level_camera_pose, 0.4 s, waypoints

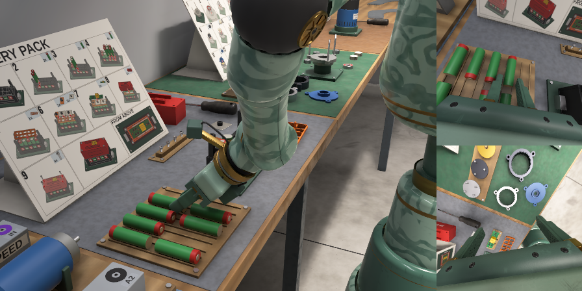R 193 263 1294, 0 100 0, 98 0 20, 110. L -63 446 724, -64 70 31, 44 0 90, 29. Base. Camera 467, 0 42 91, 100 0 0
R548566573500600500598500520110 L484611431436570531544500590029 B500500500

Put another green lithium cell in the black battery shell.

L484612431436570531543500590012
